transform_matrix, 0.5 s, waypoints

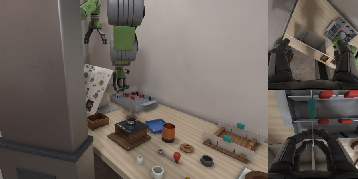R 615 -5 95, 0 -2 -100, -55 -83 2, 0, tips 18 -7 145, 18 5 146, -18 5 146, -18 -6 146. L 689 199 415, 0 0 -100, 0 -100 0, 126, tips 18 74 147, 18 -74 147, -18 -74 147, -18 74 147. Base. Camera -523 -378 475, 93 22 -30, 24 -97 2
right matrix: 0.832 -0.554 -0.002 0.615 -0.554 -0.832 -0.021 -0.005 0.010 0.018 -1.000 0.095; gripper: 0.000; thumb: 0.018 -0.007 0.145; index: 0.018 0.005 0.146; middle: -0.018 0.005 0.146; ring: -0.018 -0.006 0.146
left matrix: 1.000 0.000 -0.002 0.689 0.000 -1.000 0.000 0.199 -0.002 0.000 -1.000 0.415; gripper: 0.126; thumb: 0.018 0.074 0.147; index: 0.018 -0.074 0.147; middle: -0.018 -0.074 0.147; ring: -0.018 0.074 0.147
base: 0.000 0.000 0.000

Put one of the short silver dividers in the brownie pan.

right matrix: 0.832 -0.554 0.001 0.616 -0.554 -0.832 -0.022 -0.005 0.013 0.017 -1.000 0.082; thumb: 0.018 0.020 0.128; index: 0.018 -0.035 0.114; middle: -0.018 -0.034 0.117; ring: -0.018 0.032 0.118
left matrix: 1.000 0.000 -0.002 0.689 0.000 -1.000 0.000 0.199 -0.002 0.000 -1.000 0.416
